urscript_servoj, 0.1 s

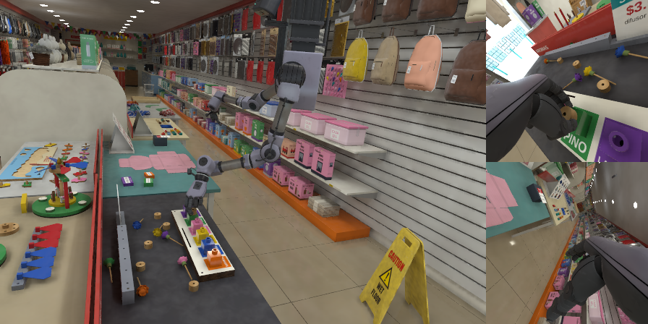R joints 40 38 49 158 69 -154, 542 -699 329, -35 -46 -82, 62 -77 16, 96, tips 15 -12 123, 26 105 124, 5 106 125, -16 106 122, -40 102 103. L joints 4 -5 67 -44 -71 96, 421 326 90, -1 -1 -100, -16 -99 1, 23, tips 16 -28 123, 22 -65 124, 5 -68 125, -11 -40 60, -27 -38 55. Torso joints 696. Base. Camera 52 1654 745, 11 -95 -28, -99 -14 8
servoj([0.6910, 0.6583, 0.8611, 2.7493, 1.1971, -2.6815]) # right
rq_move(0) # right
set_thumb([0.015, -0.012, 0.123]) # right
set_index([0.026, 0.105, 0.124]) # right
set_middle([0.005, 0.106, 0.125]) # right
set_ring([-0.016, 0.106, 0.122]) # right
set_little([-0.040, 0.102, 0.103]) # right
servoj([0.0689, -0.0895, 1.1676, -0.7735, -1.2351, 1.6737]) # left
rq_move(194) # left
set_thumb([0.016, -0.028, 0.123]) # left
set_index([0.022, -0.065, 0.124]) # left
set_middle([0.005, -0.068, 0.125]) # left
set_ring([-0.011, -0.040, 0.060]) # left
set_little([-0.027, -0.038, 0.055]) # left
set_torso([0.696])
set_base([0.000, 0.000, 0.0000])

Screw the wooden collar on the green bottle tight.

servoj([0.6871, 0.6584, 0.8665, 2.7505, 1.1993, -2.6808]) # right
servoj([-0.0648, -0.0434, 1.3197, -0.6838, -0.9431, 1.2311]) # left
rq_move(232) # left
set_thumb([0.017, -0.058, 0.112]) # left
set_index([0.021, -0.051, 0.120]) # left
set_middle([0.005, -0.050, 0.118]) # left
set_ring([-0.011, -0.041, 0.058]) # left
set_little([-0.027, -0.038, 0.053]) # left
set_base([0.000, 0.000, 0.0001])
